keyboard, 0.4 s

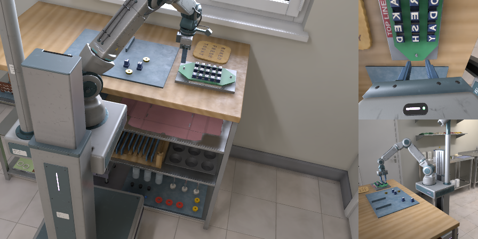R 122 877 1443, 0 100 0, -11 0 -99, 37. Base. Camera 971, 7 65 76, 99 -11 0

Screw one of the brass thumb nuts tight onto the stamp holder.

> a83 f3 w38 q6
